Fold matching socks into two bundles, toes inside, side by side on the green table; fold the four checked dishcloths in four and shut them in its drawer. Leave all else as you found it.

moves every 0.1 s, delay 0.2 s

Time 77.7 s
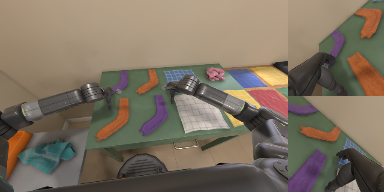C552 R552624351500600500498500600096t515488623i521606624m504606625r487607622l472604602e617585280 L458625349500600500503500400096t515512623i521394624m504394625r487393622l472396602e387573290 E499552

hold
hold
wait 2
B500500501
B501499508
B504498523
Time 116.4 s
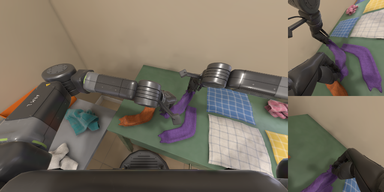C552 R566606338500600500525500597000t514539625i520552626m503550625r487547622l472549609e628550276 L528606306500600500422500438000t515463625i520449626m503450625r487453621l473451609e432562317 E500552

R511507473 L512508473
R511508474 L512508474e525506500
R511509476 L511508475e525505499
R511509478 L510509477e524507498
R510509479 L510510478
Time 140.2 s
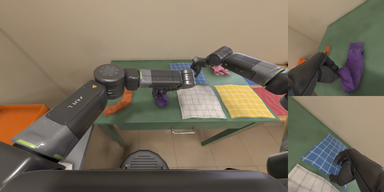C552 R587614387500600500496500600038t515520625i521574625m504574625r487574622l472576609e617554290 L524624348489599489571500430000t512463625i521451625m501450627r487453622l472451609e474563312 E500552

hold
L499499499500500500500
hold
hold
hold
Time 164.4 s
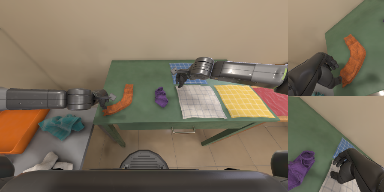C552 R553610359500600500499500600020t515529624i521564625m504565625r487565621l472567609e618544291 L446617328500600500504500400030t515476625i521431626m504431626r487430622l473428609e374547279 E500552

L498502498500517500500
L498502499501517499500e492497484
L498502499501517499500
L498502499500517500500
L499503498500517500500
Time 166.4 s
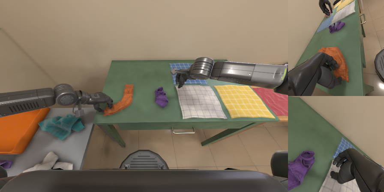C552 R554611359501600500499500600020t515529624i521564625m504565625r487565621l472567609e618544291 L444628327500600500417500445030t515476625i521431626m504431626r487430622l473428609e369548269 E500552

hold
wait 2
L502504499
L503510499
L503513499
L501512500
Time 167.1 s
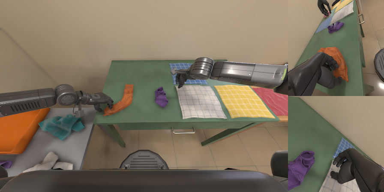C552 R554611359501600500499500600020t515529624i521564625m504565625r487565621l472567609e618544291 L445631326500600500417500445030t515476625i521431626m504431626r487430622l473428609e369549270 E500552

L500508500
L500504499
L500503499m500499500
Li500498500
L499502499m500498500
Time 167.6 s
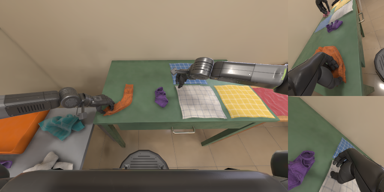C552 R553611359501600500499500600020t515529624i521564625m504565625r487565621l472567609e618544291 L445633327501600500417501445029t515476625i521432625m504432625r487430622l473428609e369550271 E500552

L499501499i501497500
hold
Lm499498501
Li500498501
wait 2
Li500497501
Lt500494500i500504500m500504501r500506500l500505500
L501501500i500505500
L502502501t500494500i500505500m500505500r500506500l500505500
L502502501t500495500i500505500m500505500r500506500l500505500
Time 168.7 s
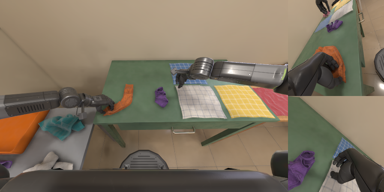C552 R554611359501600500499500600020t515529624i521564625m504565625r487565621l472567609e618544291 L445633327501600500417501445025t515473625i521433625m504433625r487433622l473431609e370550271 E500552

L502501500t500495500i500505500m500505500r500506500l500505500
L502502500t500495500i500505500m500505500r500506500l500505500
L502502500t500495500i500505500m500505500r500506500l500505500
L501502500t500495500i500505500m500505500r500506500l500505500
L501502500t500494500i500505500m500504501r500506500l500505500
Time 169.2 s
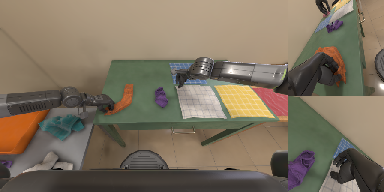C552 R553611359501600500499500600020t515529624i521564625m504565625r487565621l472567609e618544291 L446633328501600500417501445009t515465625i521441625m504441625r487442622l473438609e370550273 E500552

L501502500t500494500i500506500m500504501r500506499l500505500
L501502500t500493500i500506500m500505500r500506499l500505500
Lt500492499i500507499m500506500l500505500
Lt500496498i500507498m500506499l500505500
Lt501489497m500502499l500504500
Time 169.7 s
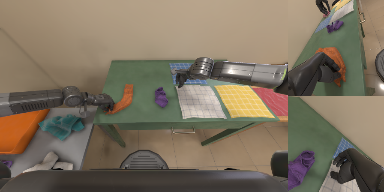C552 R553611359501600500499500600020t515529624i521564625m504565625r487565621l472567609e618544291 L447633328501600500417501445000t515462626i521447626m504448626r487452621l472446609e371550274 E500552

L499502499t502477492i499512495m501504497
Lt503466486i498517493m501506496
Lt504463483i497519491m501508496
hold
hold
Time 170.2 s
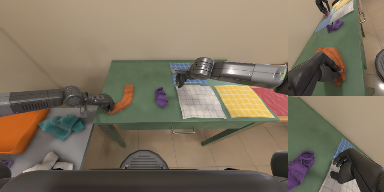C552 R554611359501600500499500600020t515529624i521564625m504565625r487565621l472567609e618544291 L447633328500600500417500445000t514461626i521448626m504449625r487453621l472451609e371550274 E500552

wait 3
L500495499500500501500
L502489500
L504483502499499502500
L506481503498498503500
L508480505498497504500
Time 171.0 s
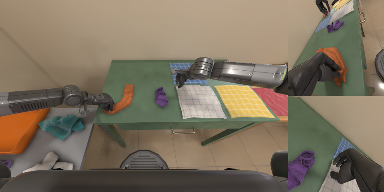C552 R554611359501600500499500600020t515529624i521564625m504565625r487565621l472567609e618544291 L448630329499600499417499444000t515460626i523448626m504449626r487453621l472451609e371549274 E500552

L509481507497497505500
L511482508495495507500
L512485509494494507500
L512487510495493507500
L511489509495494507500
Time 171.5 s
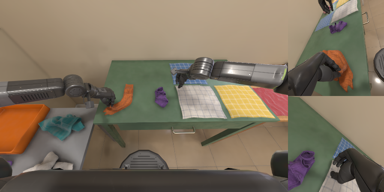C552 R554611359501600500499500600020t515529624i521564625m504565625r487565621l472567609e618544291 L452622332491599493421488440000t515460626i523448626m504449626r487453621l472451609e376544282 E500552

L507493505497496505500
hold
hold
hold
hold
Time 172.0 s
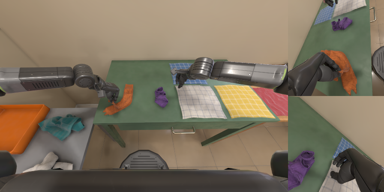C552 R553611359500600500499500600020t515529624i521564625m504565625r487565621l472567609e618544291 L455618334484598486427479435000t515460626i523448626m504449626r487453621l472451609e380541288 E500552

L504499503498498501500
L508500508497497502500
L511500511496495503500e518494519
L512500512496495504500e520493520
L512499513496494504500e520494519
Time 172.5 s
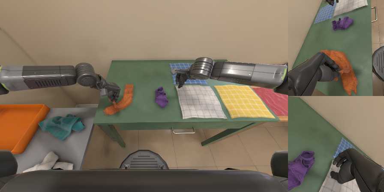C552 R554611359501600500499500600020t515529624i521564625m504565625r487565621l472567609e618544291 L457619337482597482430475433000t515460626i523448626m504449626r487453621l472451609e385540293 E500552

L511501512496494504500
L510501512495494504500
L510503512495495504500
L510506512496495504500
L509510511496495504500
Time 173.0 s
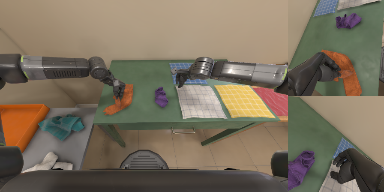C552 R553610359500600500499500600020t515529624i521564625m504565625r487565621l472567609e618544291 L462619343478594473438465429000t515460626i523448626m504449626r487453621l472451609e395539302 E500552

L508512510496496503500
L506514508497496503500
L505513507498497502500
L504512505498497502500
hold
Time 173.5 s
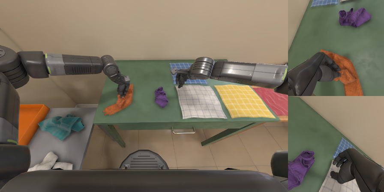C552 R553610359500600500499500600020t515529624i521564625m504565625r487565621l472567609e618544291 L467625348474590464447456428000t515460626i523448626m504449626r487453621l472451609e404542308 E500552

L500502500
hold
hold
hold
L500499500t504469486i497517493m501507496r500498501l500498500
L500499501t502486493i498505497m500498498r500492501l499495500
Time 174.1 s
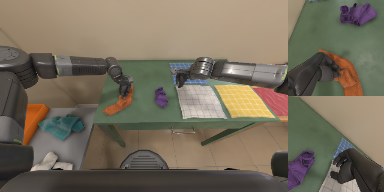C552 R553610359500600500499500600020t515529624i521564625m504565625r487565621l472567609e618544291 L467627349474589463448455427000t515460626i523448626m504449626r487453621l472451609e406543309 E500552

L501499501t501505498i500492499m500490499r499486501l499485501
Lt502513499i502488499m500490499r500485500l500483500
L501499500t502515500i501487499m500488501r501489500l501489500
L500499501t501510501i500492500m500494501l501494499
L500499501t500503500i500498500
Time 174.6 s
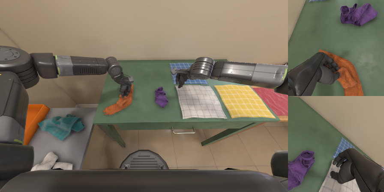C552 R553610359500600500499500600020t515529624i521564625m504565625r487565621l472567609e618544291 L468627350474589463448455427013t515467624i521439625m504439624r487438622l472435610e406543310 E500552

L500499501t500499500
hold
hold
hold
L501487500502501499500t500503500i500497500m500497500r500496500l500497500e498491498
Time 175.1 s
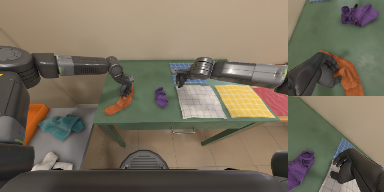C552 R553610359500600500499500600020t515529624i521564625m504565625r487565621l472567609e618544291 L468627351474589463448455427022t515472624i521434625m504434625r488435622l473432609e407544310 E500552

L502477502503501498500e495486496
L501473502505501496500e492487494
L499478499506502496500e486491491
L492483493507504495500e478494486
L484489486508506494500e470497480
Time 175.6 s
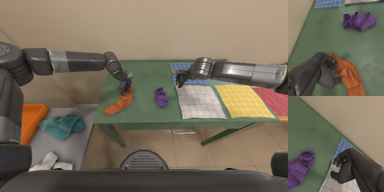C552 R553611359500600500499500600020t515529624i521564625m504565625r487565621l472567609e618544291 L469619352477592469445462426028t515475624i521431625m504432625r488431622l473429609e403539308 E500552

L474493478508508492500e459502470
L468494472509509492500e453505461
L466496469508510492500e454507456
L469498469508510492500
L473503472507510492500
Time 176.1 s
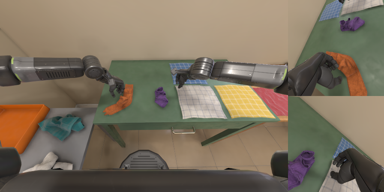C552 R553611359500600500499500600020t515529624i521564625m504565625r487565621l472567609e618544291 L457615342486598486431480430028t515475624i521431625m504431625r488431622l473429609e384540291 E500552

L479508476505509493500
L483515479504508494500
L486519481504508495500
L488521483503507496500
L491519486502506497500
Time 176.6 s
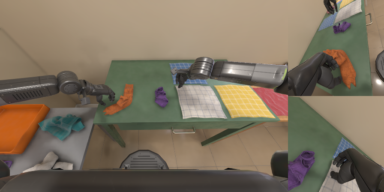C552 R554610359501600500499500600020t515529624i521564625m504565625r487565621l472567609e618544291 L447621330497600498420496441028t515475624i521431625m504431625r488431622l473429609e370546273 E500552

L495512491501503498500
L498504496501501499500
L500500499
hold
hold
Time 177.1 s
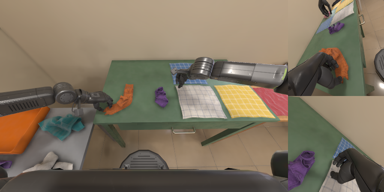C552 R554610359501600500499500600020t515529624i521564625m504565625r487565621l472567609e618544291 L444626327500600500416500445028t515475624i521431625m504431625r488431622l473429609e368549268 E500552

hold
hold
L501499499
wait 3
L501503499t500496500i500504500m500504500r500504499l500504500
L502509498
L502514497t500499500i500501500m500501500
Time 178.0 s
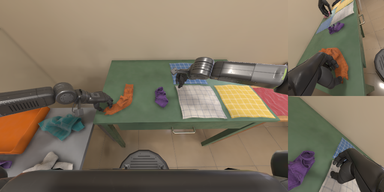C552 R554610359501600500499500600020t515529624i521564625m504565625r487565621l472567609e618544291 L444627327500600500416500445027t515474624i521432625m504432625r488432622l473430609e368549268 E500552

L501514498t500494499i500502500m500501500
L501512499t500499500i500501500
L500507500t500497499m500502499
L500503500t500502500m500501500
L500502499
